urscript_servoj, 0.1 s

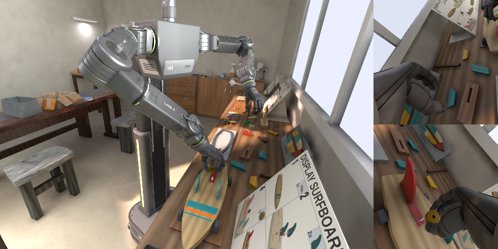R joints 78 49 -127 107 20 -22 62, 440 -156 103, 0 -1 -100, 70 71 -1, 20, tips 13 23 104, 20 56 106, 5 55 105, -8 36 48, -19 35 43. L joints 96 74 -127 134 33 -42 62, 404 222 230, 0 0 -100, -91 41 0, 30, tips 12 -17 104, 17 -60 105, 3 -61 105, -11 -61 102, -23 -63 92. Torso joints 900. Base. Camera 738 -643 517, -61 69 -39, 75 66 2
servoj([1.3656, 0.8517, -2.2183, 1.8671, 0.3446, -0.3839, 1.0893]) # right
rq_move(193) # right
set_thumb([0.013, 0.023, 0.104]) # right
set_index([0.020, 0.056, 0.106]) # right
set_middle([0.005, 0.055, 0.105]) # right
set_ring([-0.008, 0.036, 0.048]) # right
set_little([-0.019, 0.035, 0.043]) # right
servoj([1.6671, 1.2846, -2.2133, 2.3360, 0.5762, -0.7379, 1.0735]) # left
rq_move(159) # left
set_thumb([0.012, -0.017, 0.104]) # left
set_index([0.017, -0.060, 0.105]) # left
set_middle([0.003, -0.061, 0.105]) # left
set_ring([-0.011, -0.061, 0.102]) # left
set_little([-0.023, -0.063, 0.092]) # left
set_torso([0.900])
set_base([0.000, 0.000, 0.0000])

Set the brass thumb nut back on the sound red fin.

servoj([1.3698, 0.8437, -2.2223, 1.8693, 0.3529, -0.3783, 1.0841]) # right
rq_move(239) # right
set_thumb([0.014, 0.041, 0.099]) # right
set_index([0.018, 0.045, 0.103]) # right
set_middle([0.005, 0.047, 0.102]) # right
set_ring([-0.008, 0.036, 0.047]) # right
set_little([-0.018, 0.035, 0.043]) # right
set_base([0.000, 0.000, 0.0001])
